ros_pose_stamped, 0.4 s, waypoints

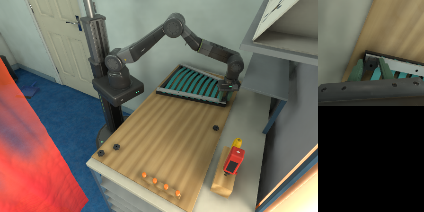R 682 314 62, 0 -1 -100, -67 -74 1, 38. Base. Camera 1010 -538 745, -53 52 -67, 69 72 1
pose: {position: {x: 0.6819, y: 0.3140, z: 0.0620}, orientation: {x: 0.933, y: -0.361, z: 0.000, w: 0.004}}
gripper: {position: 0.0376}
base: {forward: 0.0000, left: 0.0000, turn_left: 0.000}

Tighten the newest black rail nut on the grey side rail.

pose: {position: {x: 0.6821, y: 0.3141, z: 0.0625}, orientation: {x: 0.913, y: -0.408, z: 0.001, w: 0.002}}
gripper: {position: 0.0000}
base: {forward: 0.0001, left: -0.0001, turn_left: 0.000}
